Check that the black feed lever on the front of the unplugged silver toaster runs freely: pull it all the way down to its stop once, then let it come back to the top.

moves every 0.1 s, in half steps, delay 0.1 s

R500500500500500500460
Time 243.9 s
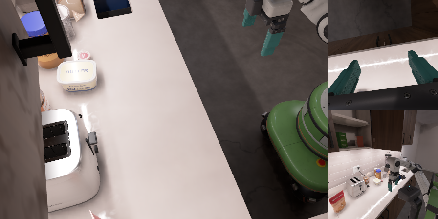C557 R555632388500600500527500404094e558603466

R487504495500500503460
R467508484498500504460
R439516472497500507500
R417524461498500511500
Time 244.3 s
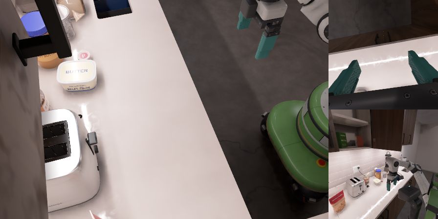C557 R548633385498600499527500404089e556604463

R402528454498500514460
R396528453498500514460
R395528451496500512460
R395528451496500515460e477512453
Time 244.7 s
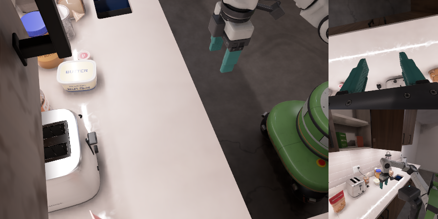C557 R527639375489599497527500404053e550607453

R395526451496500515460e478510452
R396526453496500515460
R395526451496500515465
R395528451496500515500
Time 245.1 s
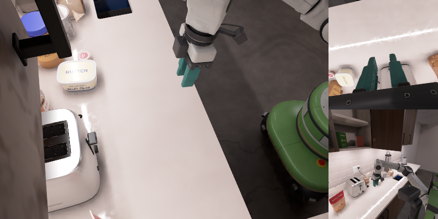C557 R505645365480598495526500404017e545611442

R395526451496500515500
R396528453496500515500
R396528453496500515500
R396528453496500515500
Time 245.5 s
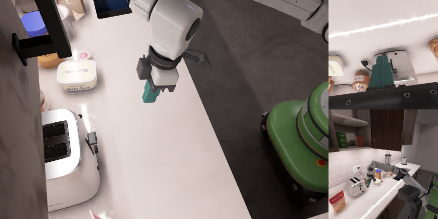C557 R483651354471595492526500404000e541616428

R407526458496500512500
R423522466498502511500
R441518475497502509500
R459514483499500508500
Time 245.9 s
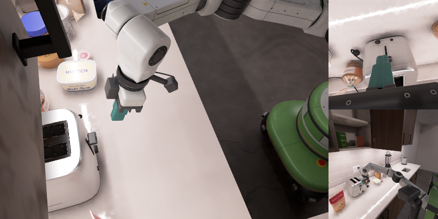C557 R467656346464593491526500403000e540621413

R474508491
hold
R497498500498500501500
hold
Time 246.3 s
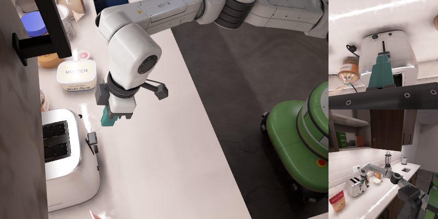C557 R464658345463592490526500403000e540622410

hold
hold
R500500500
R488504496500500503500
R474508494499500506500
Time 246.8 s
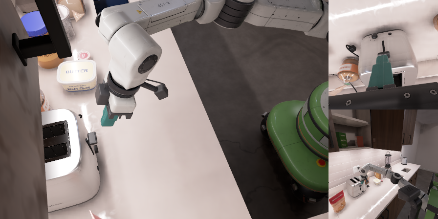C557 R463658345462592490526500403000e540623409

R463518492499500508500
R460528491497500509500
R470542492497498509500
R483550497498498511500
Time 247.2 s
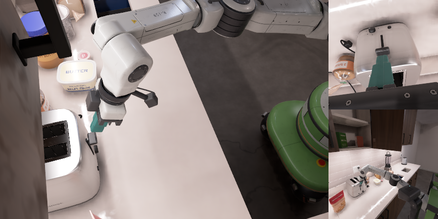C557 R455664343457589488526500404000e540627406

R493552500
R500550500
R500548500
R500552500
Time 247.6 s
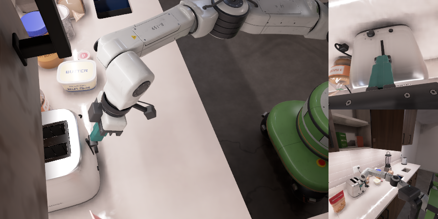C557 R455675343454588488527500404000e538632410

R500552500
R500552500
R500542500
R500532500
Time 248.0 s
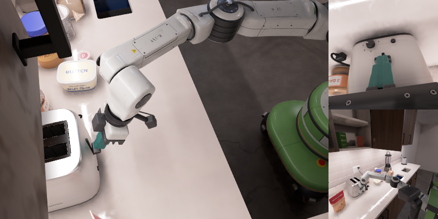C557 R455685343454588487527500404000e537637412

R500524500
R500518500
R500512500
R500508500
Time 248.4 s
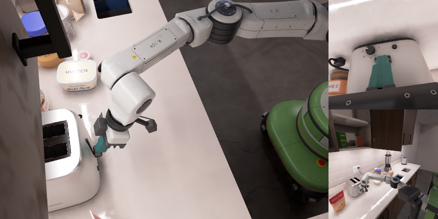C557 R455688343454588487527500404000e536639412

R500508500500500500500
hold
hold
R500496500
R500480500
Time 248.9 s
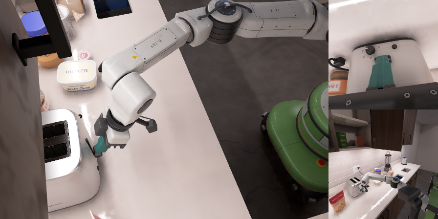C557 R455688343453587487527500404000e536638413

R500458500
R500444500
R500440500
R500440500
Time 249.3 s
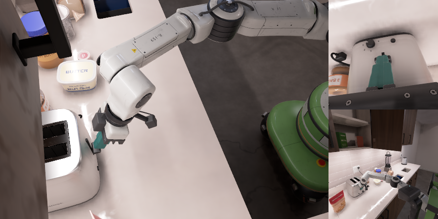C557 R455679343454588487527500404000e537634411

R500444500
R500448500500500500540
R508444501500500500540
R519438503500500500540
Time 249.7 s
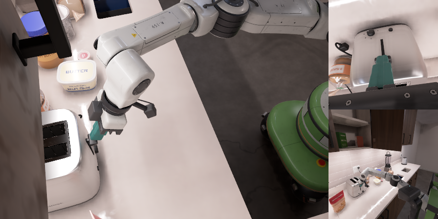C557 R455668343454588487527500404000e539628409

R541432510500500500540
R560434517500500500540
R574440522500500500540
R580450520500500500540
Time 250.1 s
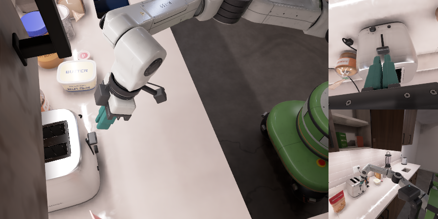C557 R464655346454588487527500404017e540619420

R570466517500500500540
R554478514500500500540
R528490509500500497540
R509496503500500497540
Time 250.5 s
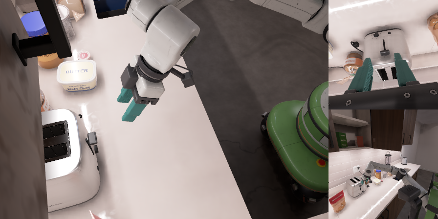C557 R477648349453587487527500404053e542613429

R502502499499500498537
R502502499500500500500
hold
hold
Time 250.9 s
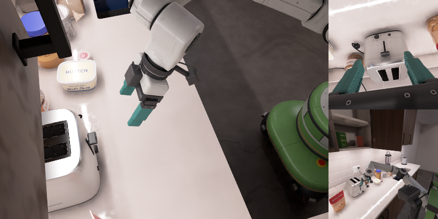C557 R478648349454588487527500404089e542613429

R500498500
hold
hold
hold
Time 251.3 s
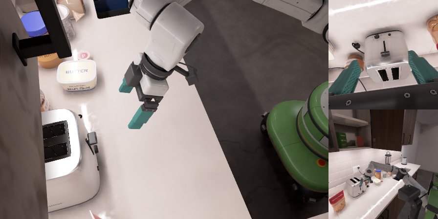C557 R478648349454588487527500404094e542613428

hold
hold
hold
hold
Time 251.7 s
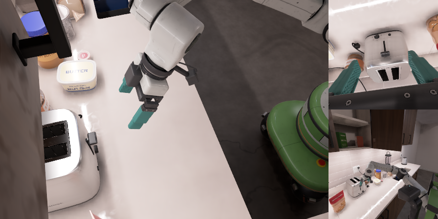C557 R478648349454588487527500404094e542613428

done
